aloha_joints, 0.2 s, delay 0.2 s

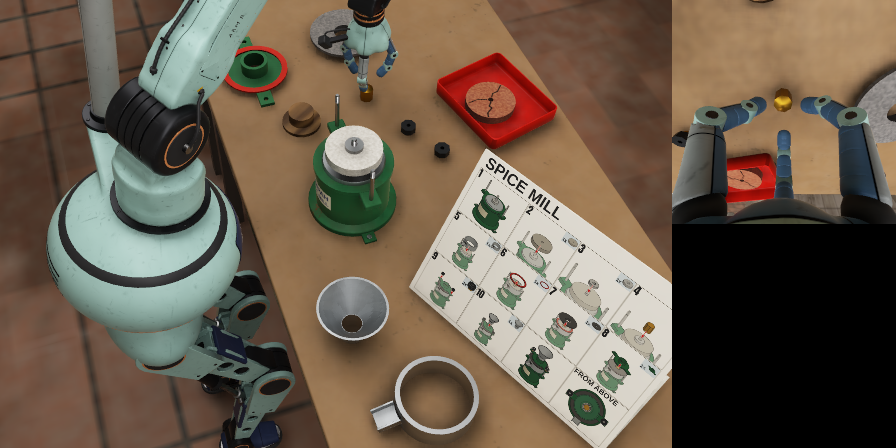R joints -29 36 103 -7 35 -24, 418 247 67, 0 0 -100, 51 86 0, 46, tips 0 -31 146, 26 15 147, -27 15 146. Torso joints 269. Base. Camera -63 -894 1275, 20 54 -82, 94 -34 0
[-0.510, 0.624, 1.791, -0.128, 0.604, -0.427, 0.32, 0.000, -0.031, 0.146, 0.026, 0.015, 0.147, -0.027, 0.015, 0.146, 0.269, 0.000, 0.000, 0.000]

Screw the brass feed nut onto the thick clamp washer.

[-0.500, 0.688, 1.782, -0.138, 0.549, -0.425, 0.32, 0.000, -0.031, 0.146, 0.027, 0.015, 0.147, -0.027, 0.015, 0.147, 0.269, 0.000, 0.000, 0.000]
